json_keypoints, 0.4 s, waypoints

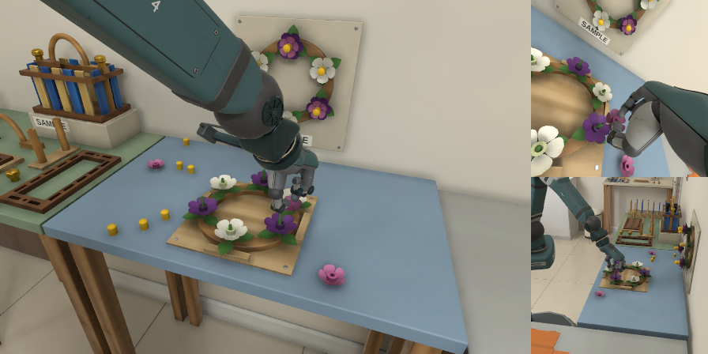R 436 -344 80, 0 0 -100, 72 -69 0, 4, tips 18 33 106, 18 59 108, 6 45 64. Base. Camera -1 -280 407, 85 -4 -52, -4 -100 2
{"arm": {"points": [436.5, -343.5, 199.8, 427.6, -335.5, 79.8, 444.7, -352.0, 79.8], "thumb": [18.0, 33.1, 106.3], "index": [18.2, 59.0, 108.0], "middle": [6.2, 44.7, 64.3]}, "base": [0.0, 0.0, 0.000]}

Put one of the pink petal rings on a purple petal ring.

{"arm": {"points": [438.3, -335.2, 196.9, 430.7, -328.3, 76.9, 445.3, -342.0, 76.9], "thumb": [18.0, 35.8, 105.0], "index": [19.0, 55.3, 106.4], "middle": [6.2, 44.8, 64.2]}, "base": [-0.1, 0.0, 0.000]}
